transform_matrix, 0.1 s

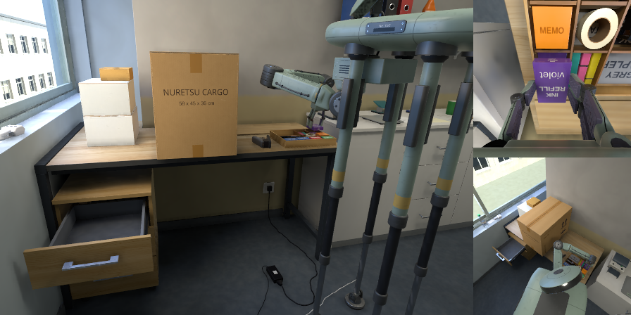R 599 -251 832, 21 -7 -97, 30 95 0, 57. Base. Camera -552 1018 1194, 79 -51 -33, -53 -85 2
matrix: -0.930 0.298 0.215 0.599 0.290 0.955 -0.067 -0.251 -0.225 0.000 -0.974 0.832; gripper: 0.057
base: 0.000 0.000 0.000

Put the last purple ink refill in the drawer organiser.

matrix: -0.930 0.298 0.214 0.600 0.290 0.955 -0.068 -0.250 -0.225 -0.001 -0.974 0.829; gripper: 0.052
